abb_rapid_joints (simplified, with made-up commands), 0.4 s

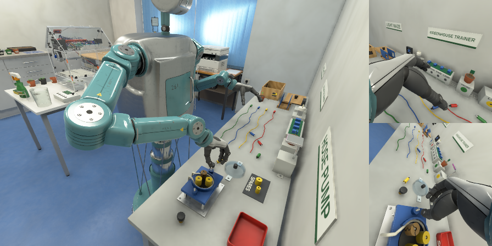R joints 66 59 -88 122 52 -39 11, 407 -152 112, 13 1 -99, 51 86 7, 32, tips 15 24 124, 24 71 126, 7 71 126. L joints -24 23 20 144 13 -56 79, 396 343 202, 66 -40 -63, -59 -80 -11, 96, tips 15 12 123, 21 -106 124, 4 -106 125. Torso joints 388. Base. Camera 572 -658 575, -46 74 -49, 83 55 4
T_ROB_R: MoveAbsJ [65.6,59.3,-87.8,122.2,51.8,-39.3,11.4], v10, fine, tool0;
T_ROB_R: g_MoveTo 32.0;
T_ROB_R: Set_thumb [14.9,23.6,124.3];
T_ROB_R: Set_index [23.6,70.6,125.6];
T_ROB_R: Set_middle [6.5,70.5,125.6];
T_ROB_L: MoveAbsJ [-24.1,23.2,19.7,143.9,12.8,-56.4,79.0], v10, fine, tool0;
T_ROB_L: g_MoveTo 96.0;
T_ROB_L: Set_thumb [15.1,11.9,123.1];
T_ROB_L: Set_index [21.2,-105.6,124.3];
T_ROB_L: Set_middle [4.1,-106.1,125.3];
Set_torso [388.5];
Set_base [0.0,0.0,0.0];

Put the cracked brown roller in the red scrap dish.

T_ROB_R: MoveAbsJ [62.4,68.1,-84.8,127.0,50.6,-43.6,24.8], v150, fine, tool0;
T_ROB_R: g_MoveTo 32.6;
T_ROB_R: Set_thumb [15.0,23.3,124.3];
T_ROB_R: Set_index [23.6,70.3,125.8];
T_ROB_R: Set_middle [6.5,70.4,125.5];
T_ROB_L: MoveAbsJ [-24.0,23.2,19.7,143.9,12.7,-56.5,79.0], v10, fine, tool0;
Set_base [-0.1,0.0,0.0];
